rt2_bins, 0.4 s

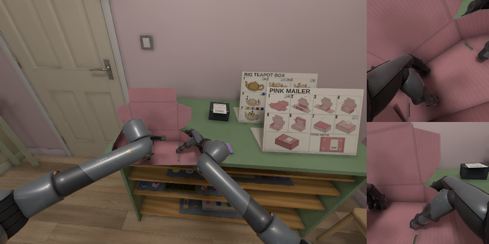R 675 -16 834, 31 68 -67, 95 -21 23, 87, tips 29 -5 124, 28 95 126, 6 103 125, -18 107 120. L 644 141 819, 0 2 -100, -100 -9 -1, 66, tips 16 -5 124, 27 -87 125, 6 -89 125, -16 -88 121. Base. Camera 131 -3 1323, 83 -2 -56, -3 -100 0

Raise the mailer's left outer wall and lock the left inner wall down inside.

0 151 109 133 147 153 140 30 128 128 128 128 129 128 128 128 128 128 128 128 128 128 128 128 128 128 67 128 128 128 128 127 127 128 128 128 128 128 128 128 128 128
